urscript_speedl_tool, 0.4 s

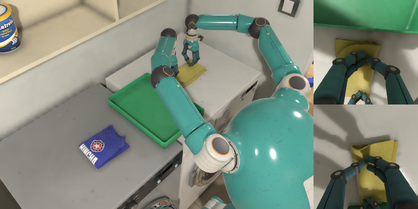R 165 970 1234, 1 100 -2, 70 -3 -71, 2, tips 0 -10 145, 12 9 146, -12 9 146. L 54 969 1125, 3 100 2, -73 1 69, 0, tips 0 9 145, 12 -8 146, -12 -8 146. Base. Camera 1003, -1 72 69, 100 1 0

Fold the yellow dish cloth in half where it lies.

speedl(in_tool([0.002, 0.003, -0.039, 0.01, -0.01, 0.00]), a=5) # right
rq_move(221) # right
set_thumb([0.000, -0.012, -0.001]) # right
set_index([0.000, 0.012, 0.000]) # right
set_middle([0.000, 0.013, -0.002]) # right
speedl(in_tool([-0.002, -0.002, -0.035, -0.01, 0.02, 0.25]), a=5) # left
rq_move(225) # left
set_thumb([0.000, 0.014, -0.001]) # left
set_index([0.000, -0.014, -0.002]) # left
set_middle([0.000, -0.012, -0.001]) # left
set_base([0.000, 0.000, 0.000])
